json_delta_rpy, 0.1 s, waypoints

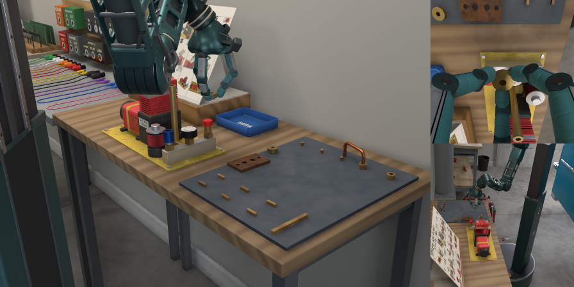R 211 398 170, 0 0 -100, -99 -16 0, 20, tips 0 -17 152, 17 10 152, -16 9 152. Base. Camera 253 -648 468, -3 93 -38, 100 2 -3

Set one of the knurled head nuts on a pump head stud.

{"arm": {"position": {"x": -39.3, "y": 49.6, "z": 34.5}, "rotation": {"roll": 0.1, "pitch": 0.1, "yaw": 0.1}, "grip": 0.04, "thumb": {"thumb_x": 0.0, "thumb_y": 7.0, "thumb_z": -3.1}, "index": {"index_x": -9.0, "index_y": -5.0, "index_z": -4.1}, "middle": {"middle_x": 9.0, "middle_y": -6.0, "middle_z": -4.9}}, "base": {"forward": -0.1, "left": 0.0, "turn_left": 0.0}}
